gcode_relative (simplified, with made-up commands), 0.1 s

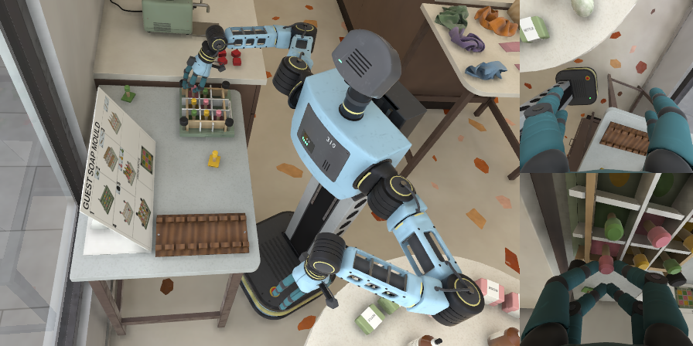R 255 -551 955, 39 -8 -92, 22 97 1, 14, tips 18 -15 130, 19 15 130, -19 6 130, -19 -5 130. L 345 296 1050, 0 0 -100, 100 -5 0, 112, tips 19 66 131, 19 -66 131, -19 -66 131, -19 66 131. Base. Camera 746 455 2031, -40 -42 -81, -85 51 16

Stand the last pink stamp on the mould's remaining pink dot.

T1 G91 G1 X0.4 Y-0.1 Z-2.1 A0.0 B0.0 C0.0 S0.1
